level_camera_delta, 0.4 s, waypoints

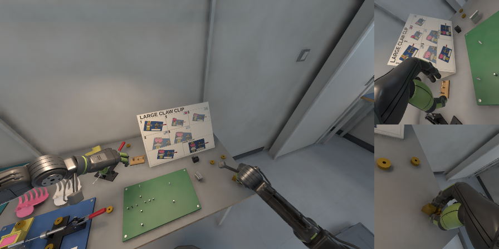R 259 613 320, 1 100 -1, 50 1 86, 8, tips 15 36 124, 24 58 126, 6 58 125, -10 40 63, -21 39 57. L -290 475 298, -5 95 30, -74 16 -65, 39, tips 15 -20 124, 24 -74 125, 6 -74 125, -10 -40 66, -21 -39 60. Base. Head -3 39. Camera 635, 0 63 78, 100 0 0

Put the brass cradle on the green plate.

R492444499500499500492t501512496i498493498m500495498r500500495l500500497 L500500500500500500499t499500500i500500501m500500500r500500500l501500499 B500500500
